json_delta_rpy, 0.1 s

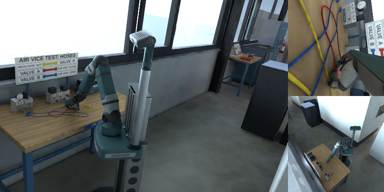R 287 -461 0, -24 -50 -83, 90 -43 0, 9, tips 18 30 106, 18 64 107, 6 43 74. Base. Camera 319 1305 861, -30 -88 -36, -95 27 15

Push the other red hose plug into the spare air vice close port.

{"arm": {"grip": 0.06}}
